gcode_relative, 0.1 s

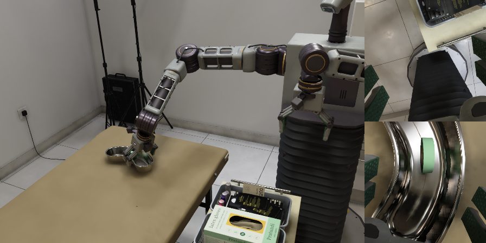R 424 -708 760, -17 -39 -90, -92 40 0, 112. L 507 -31 1064, 0 0 -100, 0 -100 0, 112. Camera 1483 61 1596, -79 -41 -46, -44 90 -4

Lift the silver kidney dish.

T1 G91 G1 X-0.5 Y-0.7 Z-2.8 A0.0 B0.0 C0.0 S112.0
